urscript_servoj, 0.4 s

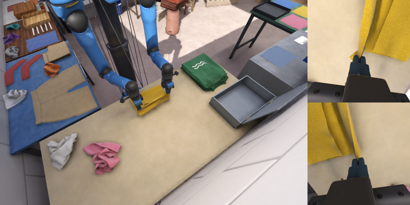R joints -16 0 111 -2 -106 -72, 439 -122 920, 11 0 -99, 99 -5 11, 3. L joints -14 1 112 -1 -107 -80, 444 131 926, 10 -1 -99, -99 5 -10, 3. Torso joints 757. Base. Camera 939 -247 1792, -47 23 -85, 53 85 -6
servoj([-0.2740, 0.0068, 1.9438, -0.0335, -1.8464, -1.2603]) # right
rq_move(248) # right
servoj([-0.2382, 0.0189, 1.9497, -0.0194, -1.8657, -1.3897]) # left
rq_move(246) # left
set_torso([0.757])
set_base([0.000, 0.000, 0.0000])

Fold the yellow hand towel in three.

servoj([-0.3640, -0.1925, 2.1527, -0.0916, -1.7520, -1.1857]) # right
rq_move(254) # right
servoj([-0.2944, -0.2007, 2.1811, -0.0540, -1.7632, -1.3428]) # left
rq_move(255) # left
set_base([0.000, 0.000, -0.0001])
